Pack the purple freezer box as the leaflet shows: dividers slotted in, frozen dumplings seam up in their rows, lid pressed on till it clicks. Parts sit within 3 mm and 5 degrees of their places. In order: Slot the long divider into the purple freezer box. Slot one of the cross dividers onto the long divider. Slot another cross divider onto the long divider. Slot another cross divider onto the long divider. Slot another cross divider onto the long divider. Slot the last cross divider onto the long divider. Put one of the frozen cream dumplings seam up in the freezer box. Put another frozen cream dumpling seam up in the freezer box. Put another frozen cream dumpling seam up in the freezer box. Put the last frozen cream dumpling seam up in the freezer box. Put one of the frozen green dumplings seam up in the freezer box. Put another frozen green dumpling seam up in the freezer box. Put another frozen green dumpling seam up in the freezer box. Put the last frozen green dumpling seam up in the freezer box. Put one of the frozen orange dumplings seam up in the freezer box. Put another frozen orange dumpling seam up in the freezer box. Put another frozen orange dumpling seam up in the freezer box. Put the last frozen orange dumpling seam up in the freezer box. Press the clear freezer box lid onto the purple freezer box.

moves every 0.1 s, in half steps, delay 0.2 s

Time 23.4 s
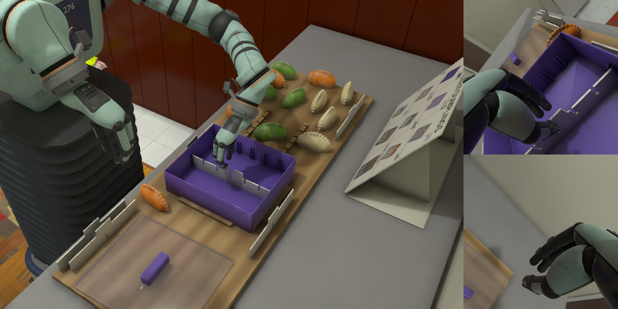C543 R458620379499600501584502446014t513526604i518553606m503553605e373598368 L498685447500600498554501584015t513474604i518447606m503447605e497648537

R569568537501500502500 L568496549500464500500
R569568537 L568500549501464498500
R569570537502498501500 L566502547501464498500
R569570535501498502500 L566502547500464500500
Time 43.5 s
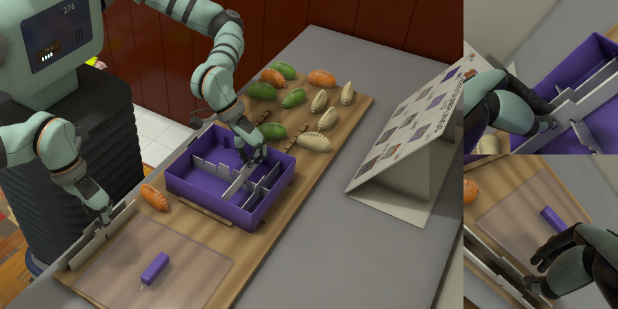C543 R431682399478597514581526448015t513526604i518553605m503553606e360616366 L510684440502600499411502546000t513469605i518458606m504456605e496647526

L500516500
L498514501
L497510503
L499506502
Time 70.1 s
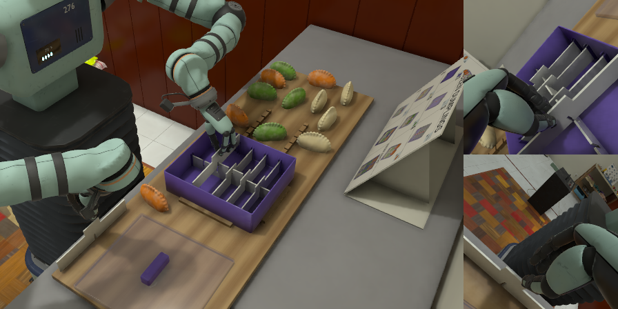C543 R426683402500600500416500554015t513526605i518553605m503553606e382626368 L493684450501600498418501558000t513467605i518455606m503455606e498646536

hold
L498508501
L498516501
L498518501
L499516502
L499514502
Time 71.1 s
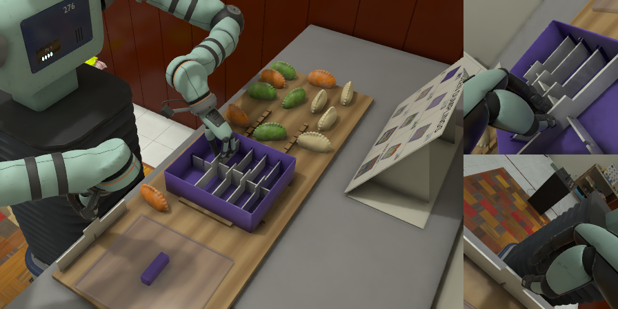C543 R426683402500600500416500554015t513526605i518553605m503553606e382626368 L493688450501600498418501558000t513467605i518455606m503455606e497648536

L498508501
L499516502499500502500
L499516502
L499514502t500496499i499503499m500501500
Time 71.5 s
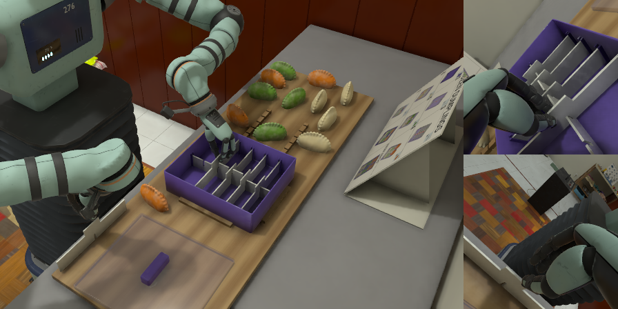C543 R426683402500600500416500554015t513526605i518553605m503553606e382626368 L493690451500600498418501558000t513467605i518455606m503455606e497649537

L498510499t500499500i500501500
Lt500501500i500499500m500499500
Lt500501500i500499500
Lt500502500i500498500m500498500
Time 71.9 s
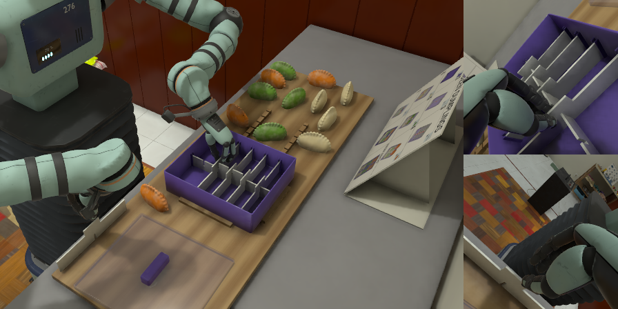C543 R426683402500600500416500554015t513526605i518553605m503553606e382626368 L493692450500600498418501558001t513468605i518454606m503454606e496650537

Lt500503500i500497500m500497500
Lt500505500i500493500m500494500
Lt500505500i500492500
Li500492500
Li500494500
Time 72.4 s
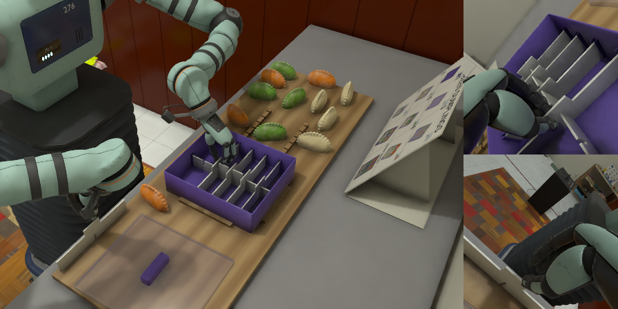C543 R426683402500600500416500554015t513526605i518553605m503553606e382626368 L493692450500600498418501558011t513472605i518450605m503449606e496650537

R498508499 L499496502
R499522498 L499484502i500497500
R499534498 L507470506502500499500i500499500
R498536499 L521456516i500502500
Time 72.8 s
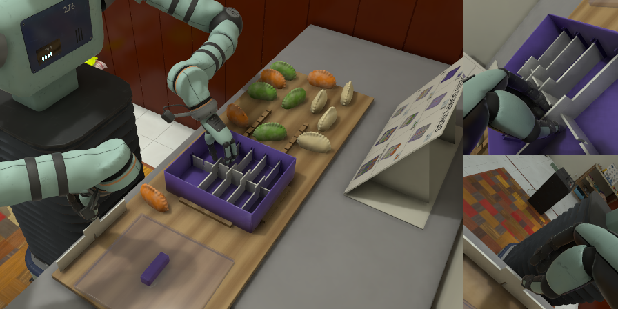C543 R426684402500600500416500554015t513526605i518553605m503553606e381627369 L493691451500600498418501558016t513474605i518444605m503448606e497649537

R498532501t499505500i500494500m500494500 L542458530502502501500i500503500
R499526504 L564476546502504501500i500503500
R499516504t500505500i499494500m500494500 L580492558i500502500
R499506502t500505500i499494500m500494500 L585498562500504500500
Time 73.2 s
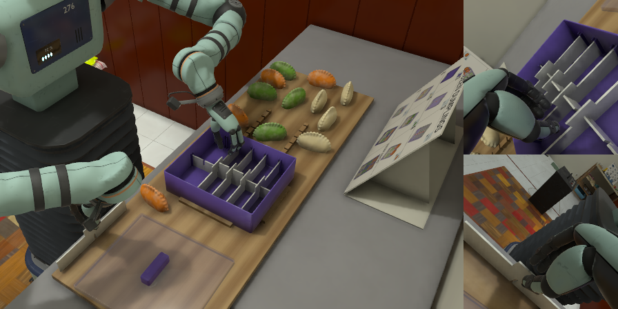C543 R426692402500600500416500554008t513529605i518549606m503549606e382632370 L502682457500600500419500559015t513474605i518446605m503448606e500643544

Rt500505500i500494500m500494500 L587500560
Rt500505500m500495499 L587502560500504500500
Rt500504498i500496498m500498498 L587502560
Rt501506497 L587500560499502498500
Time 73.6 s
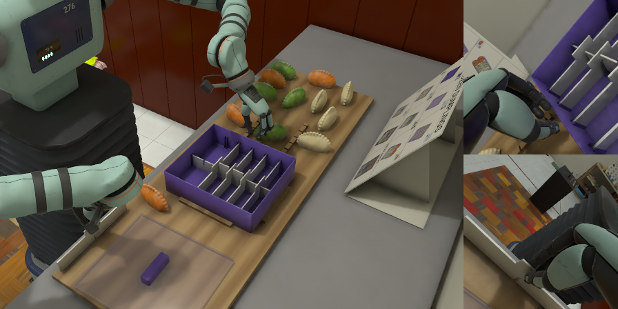C543 R426692402500600500416500554000t513532605i518545606m503544607e382633370 L519682468499600500421499561014t513474605i518447605m503448606e499638559

Rt501505498 L585502562499504498500
Ri500499499 L585502562500504500500
L587502560500504500500
L585502560
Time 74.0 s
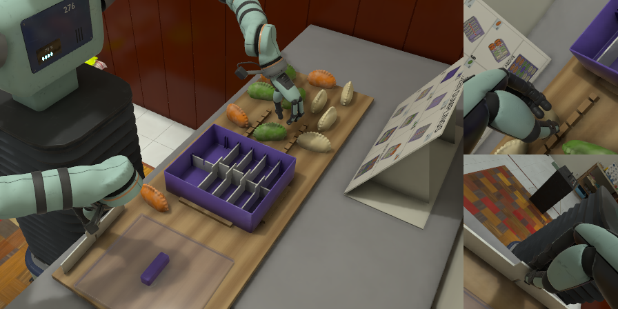C543 R426692402500600500416500554000t512530605i518542605m503544605e382633370 L541682483499600500423500563014t513474605i518447605m503448606e498634567

L582504557501502498500
L575504553501504498500
L561504543
L540506529
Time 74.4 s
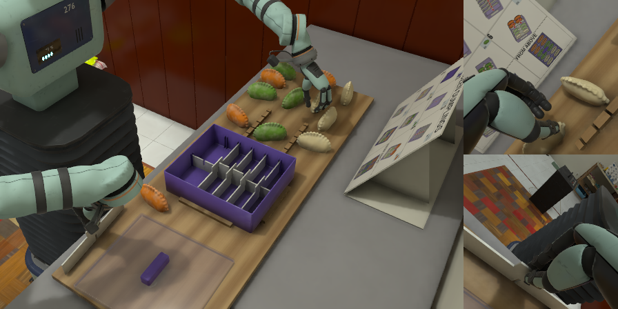C543 R426692402500600500416500554000t512530605i518542605m503544605e382633370 L558682494499600500424500565014t513474605i518447605m503448606e497633569

L521504516
L507502506
hold
hold
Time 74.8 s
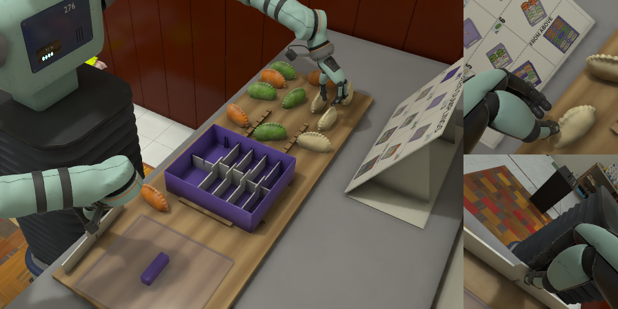C543 R426692402500600500416500554000t512530605i518542605m503544605e382633370 L566683500499600500425500566014t513474605i518447605m503448606e498633567

L498500501
hold
L498500499
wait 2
R498490499
R499474502500502500500
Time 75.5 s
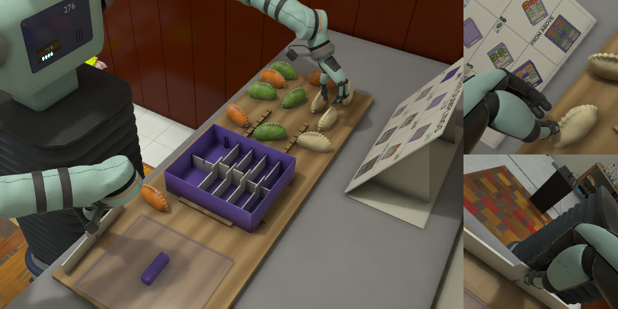C543 R426692402500600500416500554000t512530605i518542605m503544605e382633370 L566683500500600500424500566014t513474605i518447605m503448606e498633567

R503452505500506500500
R506436508500514500500 L498500501
R513438514500524500500
R518454519500532500500
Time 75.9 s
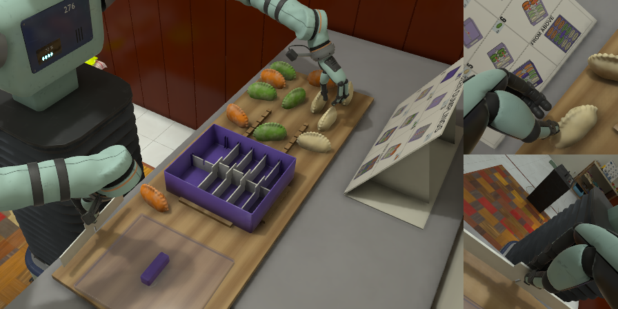C543 R427682403500600500419500559000t512530605i518542605m503544605e381626368 L566683500500600500425500566014t513474605i518447605m503448606e498633567

R520470520502536501500 L498500499
R520480520502536501500
R522486520500536500500
R522492520500536500500
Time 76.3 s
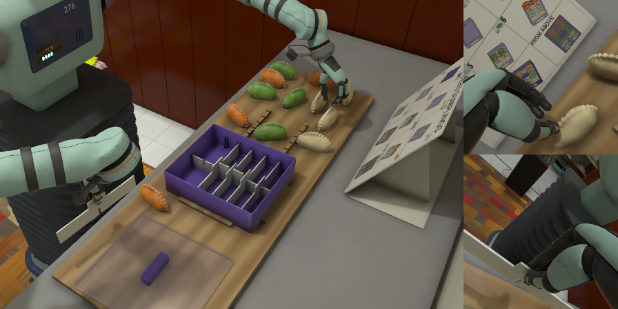C543 R433674407500600500439500580000t512530605i518542605m503544605e382622368 L566683499500600500424500566014t513474605i518447605m503448606e498633567

R520496520501536498500
R519498522501538498500
R521498522500538500500
R522500520502536501500
